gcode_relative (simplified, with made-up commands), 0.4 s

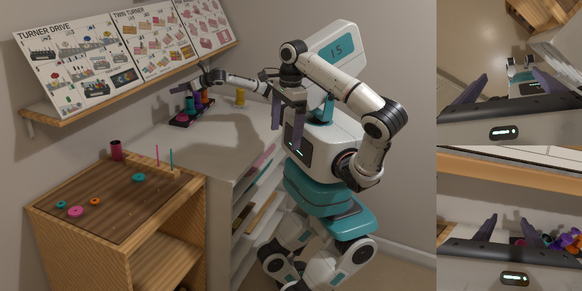R 437 -699 231, 64 -67 -39, -72 -69 1, 68. L 274 133 351, 0 0 -100, 0 -100 0, 128. Base. Camera 789 1044 876, -27 -83 -48, -95 31 0

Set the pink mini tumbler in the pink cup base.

T1 G91 G1 X68.3 Y67.0 Z-14.8 A0.8 B0.4 C4.2 S67.6
